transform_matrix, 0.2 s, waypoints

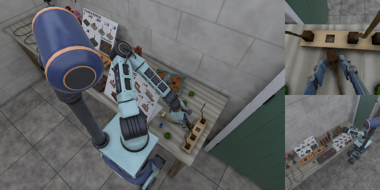R 344 -176 39, 14 -48 -87, -96 -29 1, 42. Base. Camera -183 -208 1026, 46 33 -82, 58 -82 -1
matrix: 0.252 -0.958 0.139 0.344 -0.829 -0.288 -0.479 -0.176 0.499 0.005 -0.866 0.039; gripper: 0.042
base: 0.000 0.000 0.000

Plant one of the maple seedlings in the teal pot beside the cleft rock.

matrix: 0.252 -0.957 0.142 0.344 -0.829 -0.289 -0.478 -0.175 0.499 0.003 -0.867 0.040
